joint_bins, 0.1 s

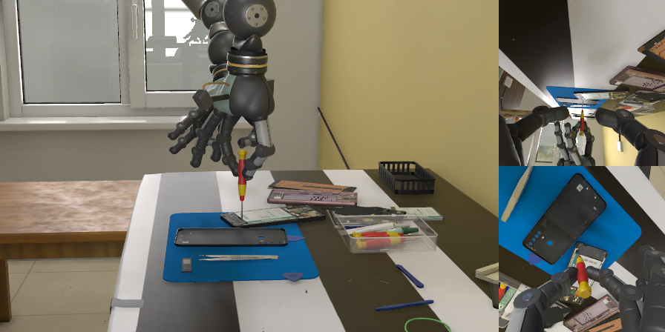R joints 94 4 -121 110 -55 -5 58, 359 32 799, -4 8 -100, -71 70 8, 5, tips 0 -12 144, 23 78 145, 0 11 146, -23 78 145. L joints 75 80 -119 112 -29 24 -63, 347 263 785, 0 -71 -70, 100 0 0, 29, tips 0 25 129, 23 -102 129, 0 -22 131, -23 -103 129. Torso joints 728. Base. Camera 307 -1061 1051, 6 97 -22, 100 -6 0

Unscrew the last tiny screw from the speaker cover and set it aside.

132 124 124 126 132 134 85 0 128 128 128 128 128 128 128 128 128 128 128 128 128 128 128 128 128 128 128 59 128 128 128 128 128 128 128 128 128 128 128 128 128 128 128 128
